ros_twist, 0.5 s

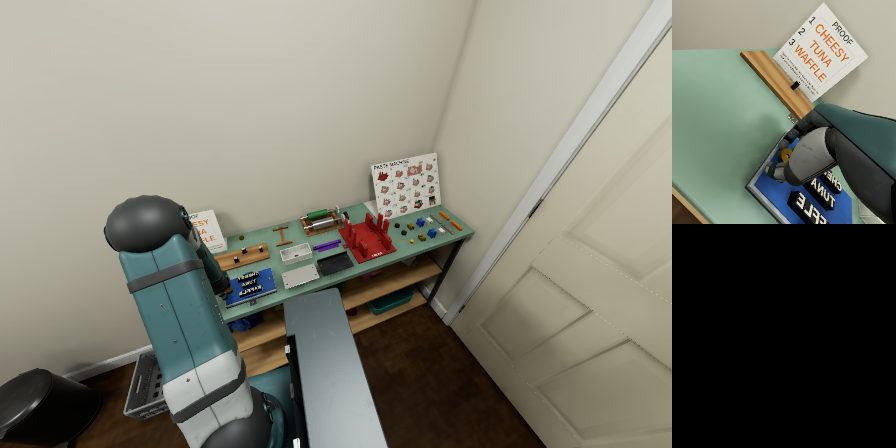R 205 -470 36, 0 0 -100, 27 -96 0, 14, tips 17 27 125, 15 68 125, 7 43 74. Base. Head -105 41. Camera -82 93 797, -20 -73 -66, -97 26 0

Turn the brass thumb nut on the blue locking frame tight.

twist: {linear: {x: -0.053, y: -0.057, z: 0.001}, angular: {x: -0.02, y: -0.01, z: -0.14}}
gripper: {position: 0.014}
thumb: {thumb_x: -0.004, thumb_y: -0.005, thumb_z: 0.000}
index: {index_x: 0.000, index_y: -0.005, index_z: -0.002}
middle: {middle_x: 0.000, middle_y: 0.000, middle_z: 0.000}
cmd_vel: {linear: {x: 0.000, y: 0.000}, angular: {z: 0.000}}
head: {pan: 0.00, tilt: 0.00}
